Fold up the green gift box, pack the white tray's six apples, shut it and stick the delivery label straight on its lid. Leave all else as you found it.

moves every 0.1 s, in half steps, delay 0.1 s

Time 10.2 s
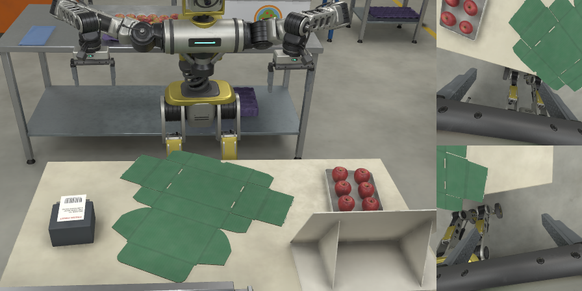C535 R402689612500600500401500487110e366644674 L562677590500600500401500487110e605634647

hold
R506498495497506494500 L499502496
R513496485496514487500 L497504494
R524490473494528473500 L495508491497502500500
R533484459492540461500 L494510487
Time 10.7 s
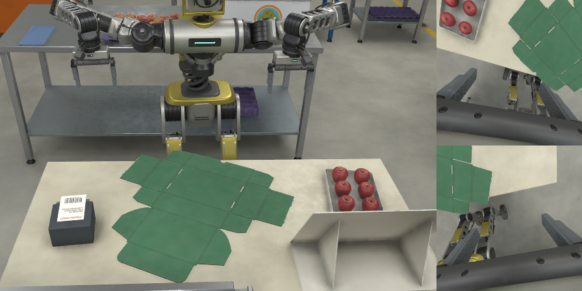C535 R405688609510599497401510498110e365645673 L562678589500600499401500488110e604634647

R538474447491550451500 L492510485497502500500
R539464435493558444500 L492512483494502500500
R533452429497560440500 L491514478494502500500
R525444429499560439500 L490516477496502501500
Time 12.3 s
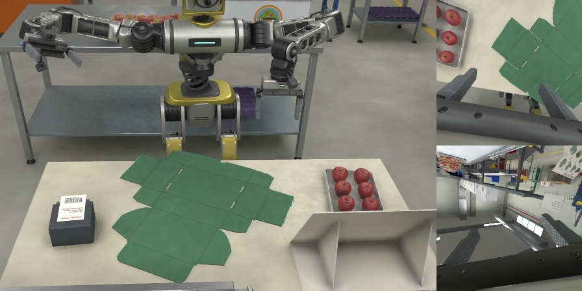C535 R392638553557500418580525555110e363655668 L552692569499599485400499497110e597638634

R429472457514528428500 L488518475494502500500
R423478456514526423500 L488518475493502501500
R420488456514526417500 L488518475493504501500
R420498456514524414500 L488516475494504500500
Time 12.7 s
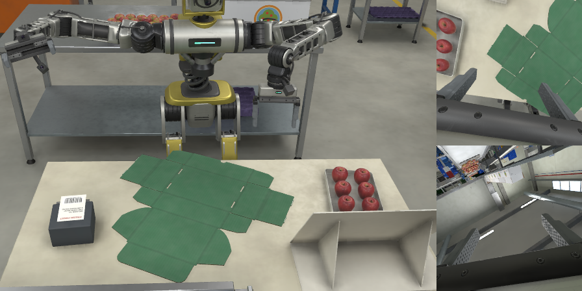C535 R375634543533482407587469537110e362658665 L550696564499598480400498499110e595640631

R426510459514522414500 L488518475494504500500
R437520463514520417500 L488518475494502500500
R448528466514518423500 L488516475494502500500
R456536469512514427500 L490516477494502500500
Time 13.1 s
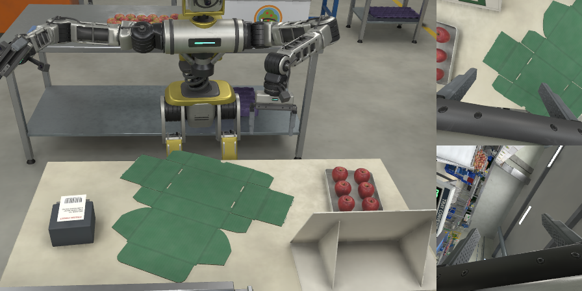C535 R361638535506480402555419520110e362662660 L547700558499597477400499501110e593642628

R469540472510512434500 L490516480496502501500
R480538475510510442500 L491514484496502501500
R486538478510510448500 L492512483497502500500
R493554474513512437500 L493512480496504498500
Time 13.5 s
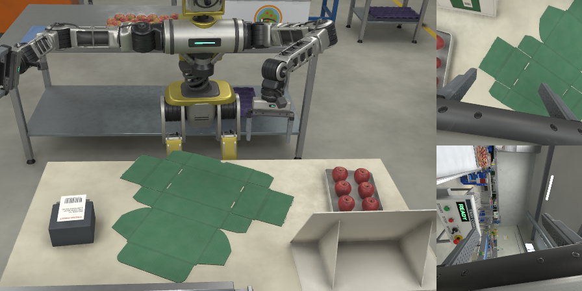C535 R356646530491489401515402510110e363665655 L545703554498596474400498502110e591644625

R503572470517514423500 L488516478494504500500
R520586468520514417500 L488518475494502500500
R535590471523514418500 L488518475494502500500
R556598476527514419500e510504461 L488518475494504500500e485502489
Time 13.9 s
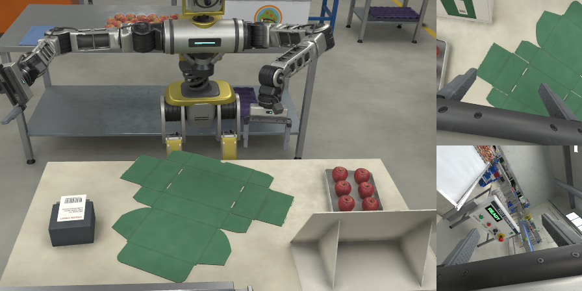C535 R359664523480512403456410498110e364667648 L543707549498595470400499505110e588646622

R576604483530514419500 L488518475494504500500e485502489
R595604492535516422500 L488516475494502500500e486510488
R610608503541516426500 L487518477496502501500e486512488
R624600518543516431500 L488516475493504501500e488516487
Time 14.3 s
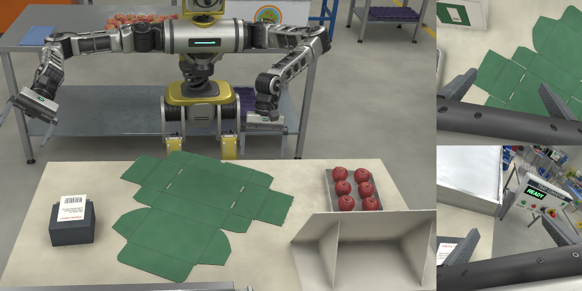C535 R379687521487546412413452488110e367668638 L540710544497594467400499507110e584647620

R630594531545518440500 L490518477494504500500e486514488
R634584544549516450500 L488518475494502500500
R630576558552516459500 L488518475494502500500
R625568573553516466500e526504457 L488516475494504500500
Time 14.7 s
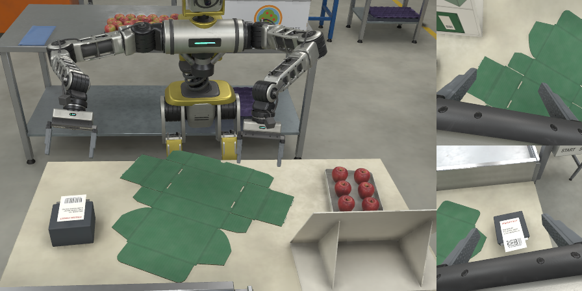C535 R411707532502579439400497492110e373671628 L537715538496592462400500510110e581650617

R620560585554516473500e528502459 L490514477494504500500
R614550602556516484500e530506459 L490514480496502501500
R607544616558514493500e536504454 L492512483496502501500
R589534619557514500500 L494512487
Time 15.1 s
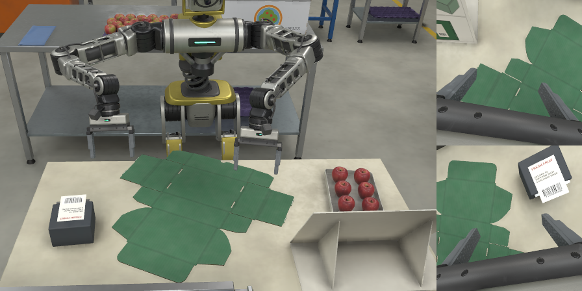C535 R433717552507595471400509504110e379672619 L536717534495591460401499512110e578653615

R567522612549512507500 L495508488497502500500
R542510586535508509500e527494473 L493504490
R523504555524504508500e515488484 L496504493497500500500
R510502526e510496491
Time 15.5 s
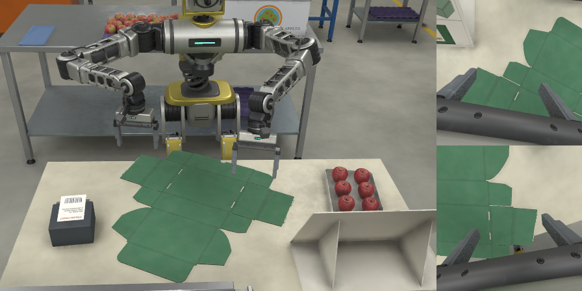C535 R444720570500600498401501513110e385671613 L535719532495591458401500512110e576654614

R502502509504500502500e503504497 L500502500
hold
R499500499
R499500499500500500485 L503502500500500500485
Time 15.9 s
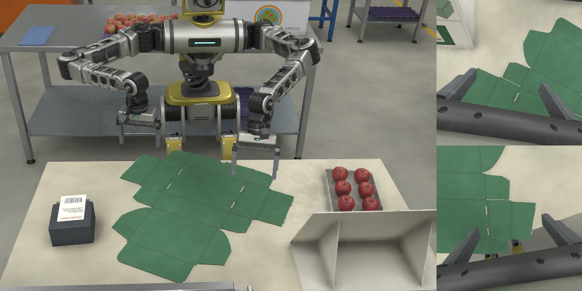C535 R444720572500600500401500513110e385671613 L535719532495590458401500512110e577655614

R491514514 L517516504504500499500
R480534532499500499460 L538534509507500499460
R468554551499500499473 L560554513510500499500
R460566563500500500472 L577566517513500499472
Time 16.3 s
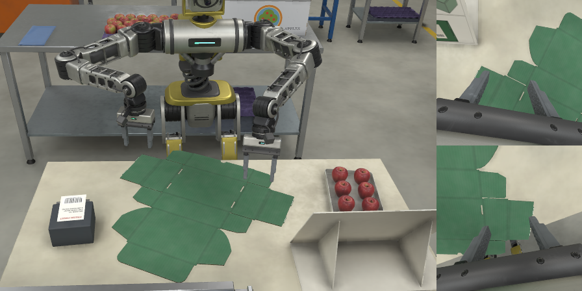C535 R440727578500600499401500513068e380673618 L542726533495592462401500512069e580658615

R457572569 L583574520514500498500
R455572570501500499473 L583574520514500498473e521536508
R455572570 L583574520514500498500
R456574567500500500486 L583574517514500498486
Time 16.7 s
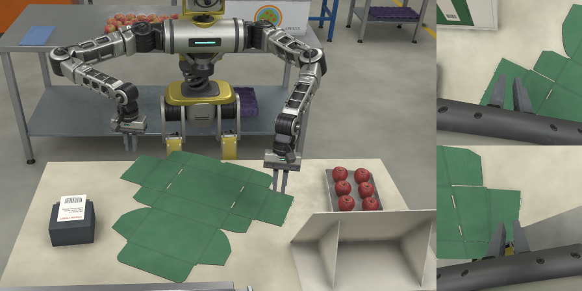C535 R430743593501600500401501513014e371675632 L560742537496596472401500513014e585667617

R465580556 L567582515513500499500
R475584541 L548584511509500498500
R488576522 L524576508
R500558506 L504560504501500499500
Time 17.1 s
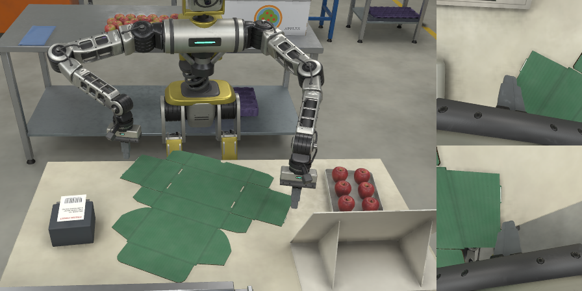C535 R425760602500600500401500513000e368678638 L571759540497598479401500513000e584678617

R516532494 L487534506e489512497
R527510489e514512471 L473510509e497492497
R523502490 L475502509
hold
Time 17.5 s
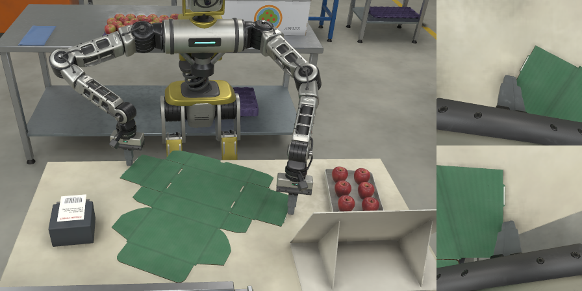C535 R428764602499600500401499513000e371680634 L569763541498598479401501512000e582679617

L489502502
hold
R510502491 L490502504
R504500472499492496500 L498500515501494504500
R499498445499482496500 L505498533501486504500
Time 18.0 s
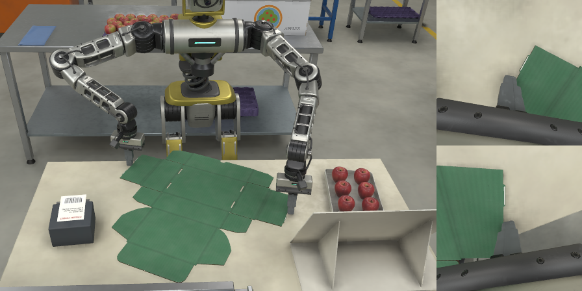C535 R428764601499600501401499512000e371680634 L569763542499598479401502512000e584679618

R494498419497474497500 L513498550501478501500
R493498406497468497500 L515500564503470503500
R497498398497468497500 L513500574501468504500
R502498395499468496500 L509500578501466504500e548470538
